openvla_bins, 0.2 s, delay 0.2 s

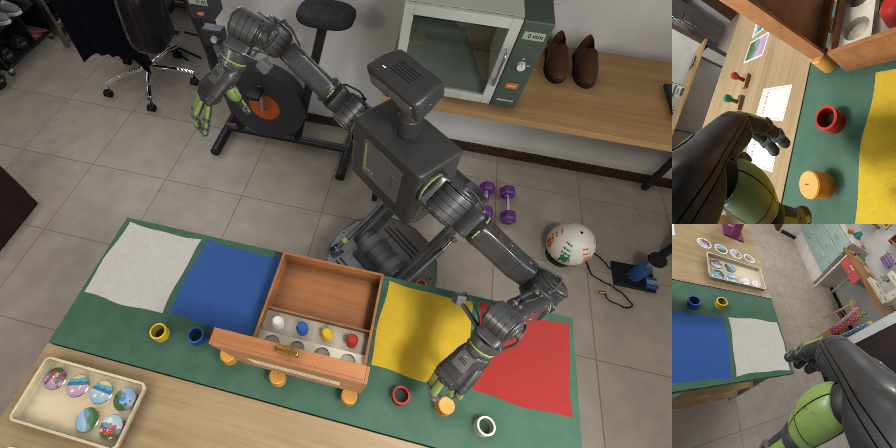R -269 -252 981, -1 54 84, -81 49 -33, 96, tips 15 -12 123, 21 106 124, 4 106 125, -13 107 122, -28 104 102. L 262 369 931, 11 70 70, 86 -43 29, 65, tips 15 -7 124, 24 -87 126, 6 -87 125, -10 -40 66, -22 -39 60. Base. Camera 1864, 1 -54 -84

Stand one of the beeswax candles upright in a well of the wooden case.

128 128 128 128 128 128 255 128 128 128 128 128 128 128 128 128 128 128 128 128 128 128 130 133 129 128 128 128 175 128 128 128 128 128 128 128 128 128 128 128 128 128 128 128 128 128 128
